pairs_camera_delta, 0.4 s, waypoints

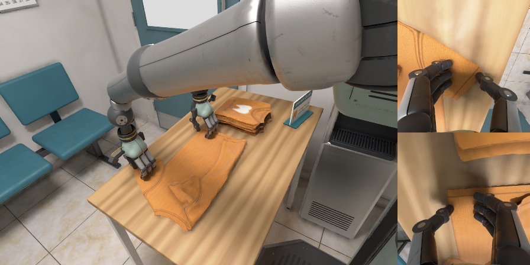R 22 -11 987, 10 80 60, 83 26 -49, 38, tips 0 -29 145, 23 27 146, 0 27 146, -23 27 146. L -212 132 840, 12 80 59, -82 -26 51, 44, tips 0 32 145, 23 -30 147, 0 -30 146, -23 -30 147. Base. Camera 618, -8 -79 -61

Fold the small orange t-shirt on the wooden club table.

R: position x=+3 y=+8 z=+5 grip=+1 thumb thumb_x=+0 thumb_y=+0 thumb_z=-1 index index_x=+0 index_y=-1 index_z=+0 middle middle_x=+0 middle_y=+0 middle_z=+0 ring ring_x=+0 ring_y=+0 ring_z=+0 | L: position x=+3 y=+6 z=+2 rotation rx=-0.1 ry=+0.3 rz=+0.3 grip=+1 thumb thumb_x=+0 thumb_y=+0 thumb_z=+0 index index_x=+0 index_y=-1 index_z=-1 middle middle_x=+0 middle_y=+0 middle_z=+0 ring ring_x=+0 ring_y=+0 ring_z=-1 | base forward=+0 left=+0 turn_left=+0.0
